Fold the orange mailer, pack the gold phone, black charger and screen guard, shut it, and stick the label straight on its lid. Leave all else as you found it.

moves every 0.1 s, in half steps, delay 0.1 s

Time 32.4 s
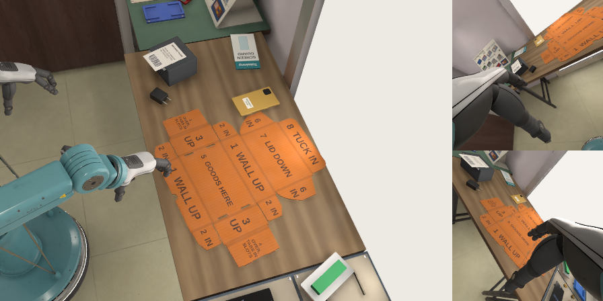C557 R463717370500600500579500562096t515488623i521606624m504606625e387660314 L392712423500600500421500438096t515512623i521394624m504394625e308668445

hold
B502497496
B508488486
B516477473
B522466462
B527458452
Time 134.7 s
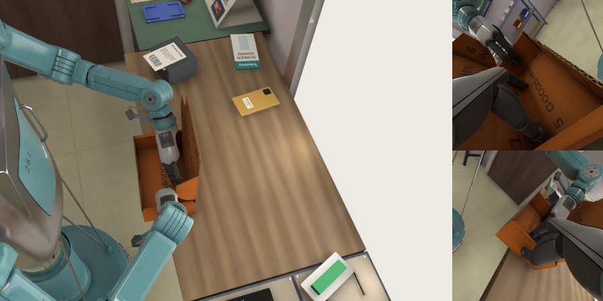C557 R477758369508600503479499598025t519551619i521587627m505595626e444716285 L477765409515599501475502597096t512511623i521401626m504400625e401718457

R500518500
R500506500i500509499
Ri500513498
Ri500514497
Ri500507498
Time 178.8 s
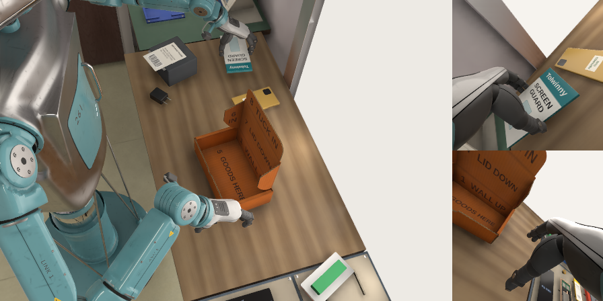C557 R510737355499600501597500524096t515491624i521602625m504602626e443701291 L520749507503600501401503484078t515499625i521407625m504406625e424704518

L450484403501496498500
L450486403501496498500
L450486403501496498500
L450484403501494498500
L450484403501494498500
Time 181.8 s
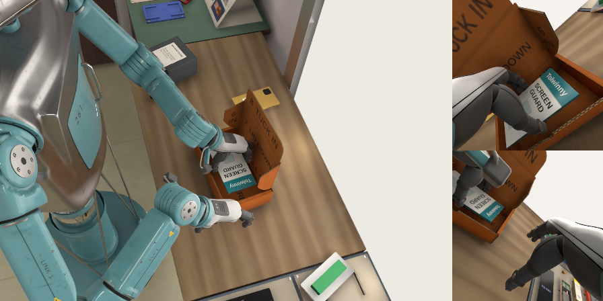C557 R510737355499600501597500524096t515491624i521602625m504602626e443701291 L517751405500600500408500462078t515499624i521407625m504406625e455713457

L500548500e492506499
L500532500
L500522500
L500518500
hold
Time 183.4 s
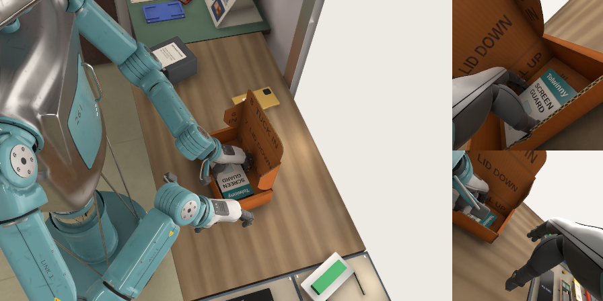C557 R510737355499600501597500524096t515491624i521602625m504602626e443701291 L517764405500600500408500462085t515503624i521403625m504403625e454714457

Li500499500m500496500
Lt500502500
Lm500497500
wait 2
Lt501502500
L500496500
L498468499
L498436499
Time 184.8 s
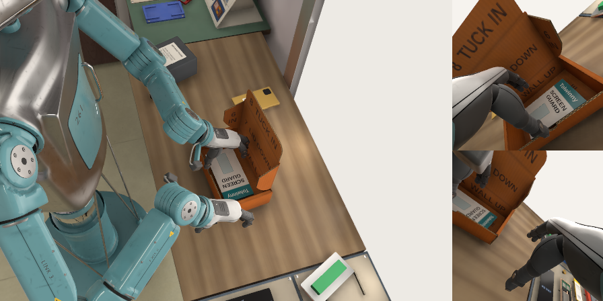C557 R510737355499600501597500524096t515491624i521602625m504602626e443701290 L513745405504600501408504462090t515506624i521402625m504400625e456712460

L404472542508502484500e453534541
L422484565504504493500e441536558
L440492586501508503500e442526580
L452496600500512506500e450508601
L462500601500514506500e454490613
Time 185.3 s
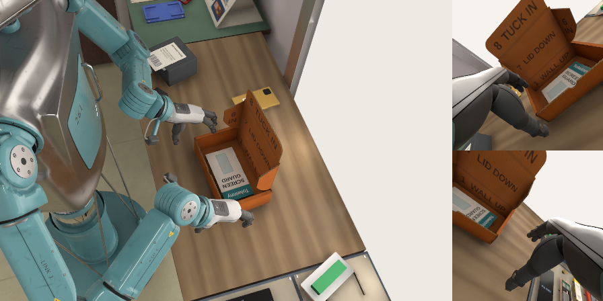C557 R510737355499600501597500524096t515491624i521602625m504602626e443701290 L490738422514599504407514467089t515505624i521401625m504401625e444720475

L487504590500522506500
L513508574500532506500
L534510556500538506500
L547512543503538505500
L551514536501538503500
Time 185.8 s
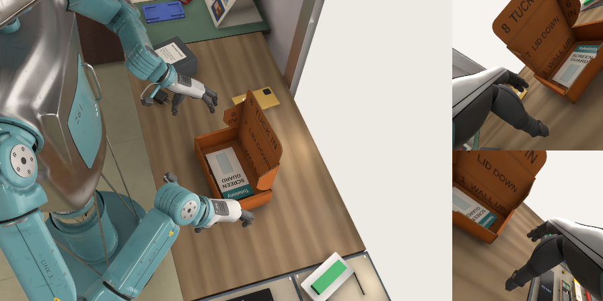C557 R510737355499600501597500524096t515491624i521602625m504602626e443701290 L492740442509600502401509493089t515505624i521401625m504402625e435712504

L552514534501540503500
L552512534501540503500
L552512534501538503500
L552512534499538502500
L552514534499538502500
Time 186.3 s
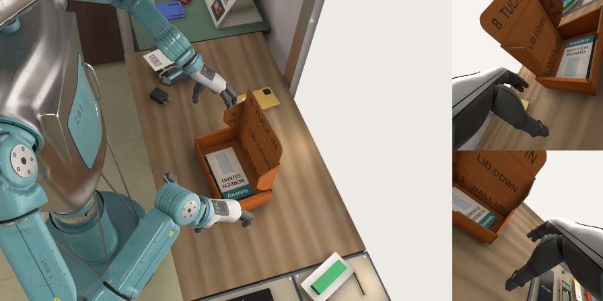C557 R510737355499600501597500524096t515491624i521602625m504602626e443701290 L505743451506600501404506529088t515505624i521401625m504402625e436700517

L552514534501538503500
L552512534501540503500
L552512534501540503500
L552512534501538503500
L551512532501538503500
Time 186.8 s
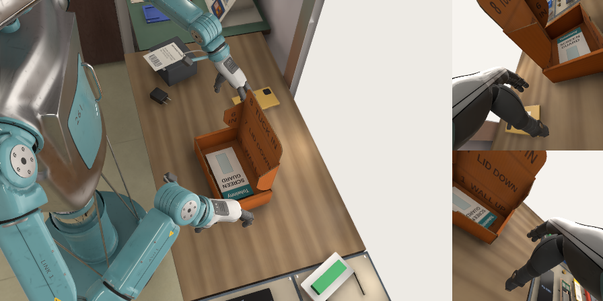C557 R510737355499600501597500524096t515491624i521602625m504602626e443701291 L519747461504600500420503560088t515505624i521401625m504402625e441691520

L551514532501540503500
L552514534501540503500
L552514534501540503500
L552512534501540503500
L549512531501538503500
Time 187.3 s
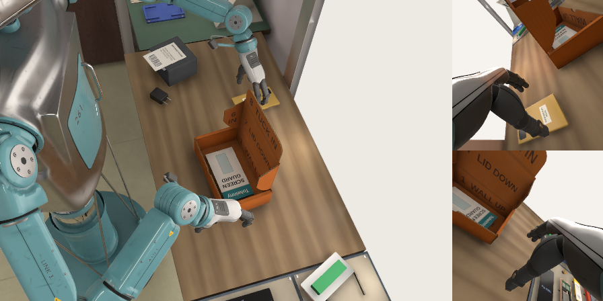C557 R510737355499600501597500524096t515491624i521602625m504602626e443701291 L533751469501600500447501585088t515505624i521401625m504402625e453689512

L529508520502524501500
hold
hold
hold
L500502500500500500500
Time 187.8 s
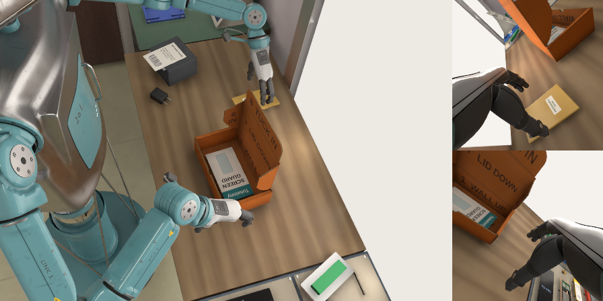C557 R510737355499600501597500524096t515491624i521602625m504602626e443701291 L538752473500600500459500591088t515505624i521401625m504402625e463688502

hold
L500516500
L499544502
L500556500
L500548500
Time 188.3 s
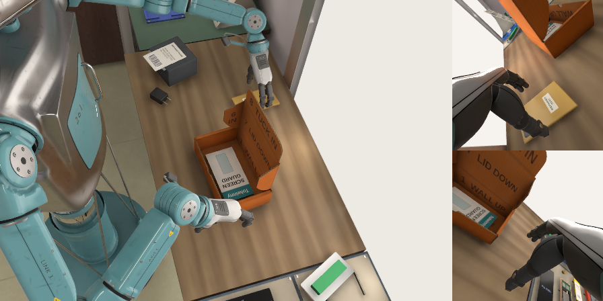C557 R510737355499600501597500524096t515491624i521602625m504602626e443701291 L538758473500600500459500591088t515505624i521401625m504402625e463690500

L502534501
L500528500
L500520500
hold
hold
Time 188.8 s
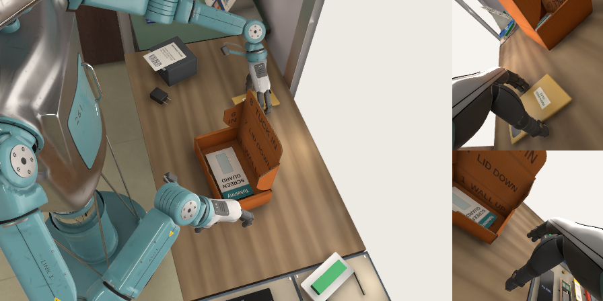C557 R510737355499600501597500524096t515491624i521602625m504602626e443701291 L538765473500600500459500591088t515505624i521401625m504402625e465692493

Lm500500501
hold
Lt500494500i500506500m500507501
L500504500t500488500i500511500m500512500
Lt500488500i500512500
Lt500501500i500512500m500512500
Lt500498500i500501500m499500500
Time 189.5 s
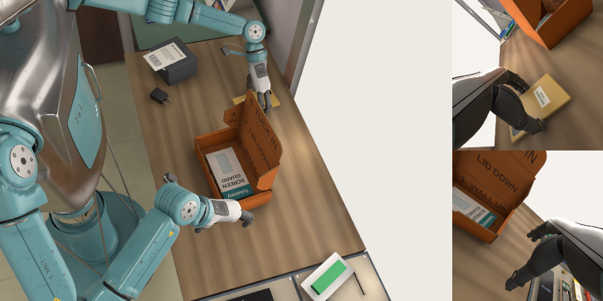C557 R510737355499600501597500524096t515491624i521602625m504602626e443701290 L538765472501600499459501591074t515498624i521410625m504409625e465692493

Lt500489500i500504500m500501500
Lt501477500i499506500m500502500
Lt501475499i499512500m500505500
Lt501477499i499513500m500507500
Li500515500m500508500
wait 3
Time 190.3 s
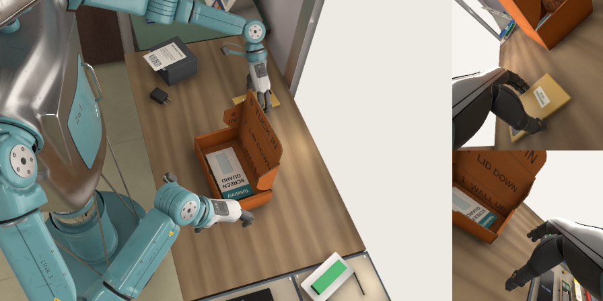C557 R510737355499600501597500524096t515491624i521602625m504602626e443701291 L538765473500600500459501591072t515497624i521410625m504409625e465692493

hold
L499498502
L499486502
L498464499500496500500
L493434496500492500500e473480563
L480426496500484500500
L465440491500472500500
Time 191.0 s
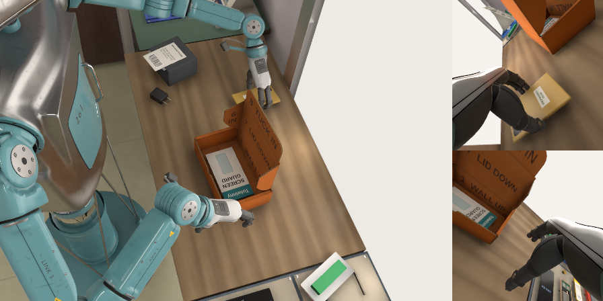C557 R510737355499600501597500524096t515491624i521602625m504602626e443701291 L537758473500600500457500590072t515497624i521410625m504410625e462691501

L456462487500464500500
L454472485497462501500
L454474485497462501500
L454476485498462499500
L454476485498462499500
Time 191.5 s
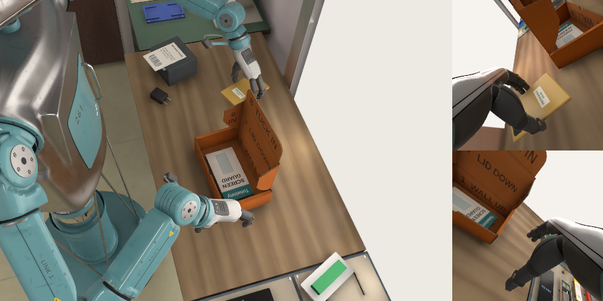C557 R510737355499600501597500524096t515491624i521602625m504602626e443701290 L527748470500600501432499573072t515497624i521410625m504410625e448687518

L454476485497462501500
L456476487499462502500
L456478487499460502500
L456478487500460500500
L458476488498462499500
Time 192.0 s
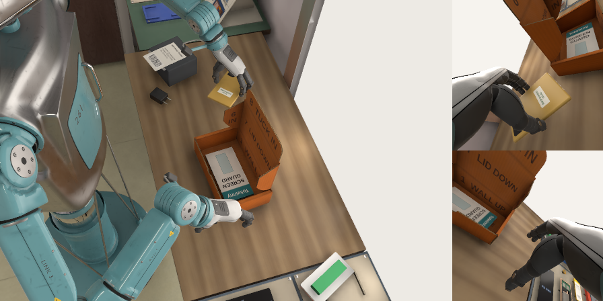C557 R510737355499600501597500524096t515491624i521602625m504602626e443701290 L515742467500600501411499545072t515497624i521410625m504410625e439685525

L458476488498462499500
L456476487500462500500
L465482491500470500500
L485490495500484500500
hold
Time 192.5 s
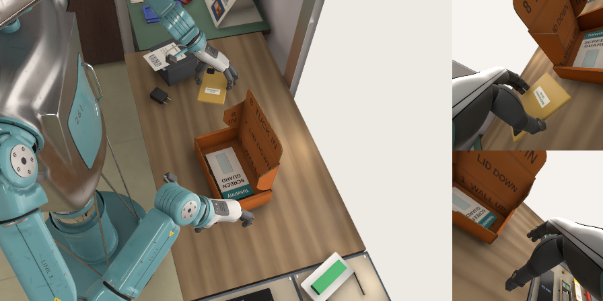C557 R510737355499600501597500524096t515491624i521602625m504602626e443701291 L504737464501600500401501513071t515497624i521410625m504410625e435687526

hold
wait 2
L498498499
L499500497
L499500497
hold
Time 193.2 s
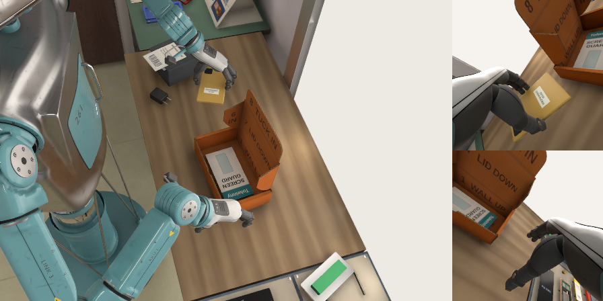C557 R510737355499600501597500524096t515491624i521602625m504602626e443701291 L503737464501600500401501511071t515497624i521410625m504410625e435688525

hold
B500496504
B501485516
B503471532
B506458547
